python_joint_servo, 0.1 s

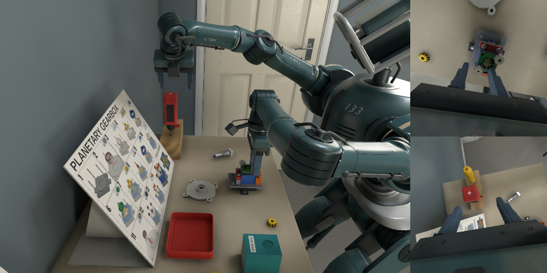R joints 121 -4 -126 30 -71 115 -67, 577 -171 275, -4 -50 -87, -100 7 1, 74. L joints 102 19 -93 112 -79 87 -92, 347 11 79, 0 1 -100, -9 -100 -1, 42. Torso joints 313. Base. Camera 577 743 576, -9 -88 -47, -100 9 3
right.servo_j([2.110, -0.069, -2.197, 0.517, -1.238, 2.007, -1.169])
right.gripper.move(0.074)
left.servo_j([1.781, 0.328, -1.617, 1.963, -1.381, 1.521, -1.608])
left.gripper.move(0.042)
torso.move(0.313)
base.move(0.000, 0.000, 0.000)

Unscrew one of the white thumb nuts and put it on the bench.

left.gripper.move(0.009)
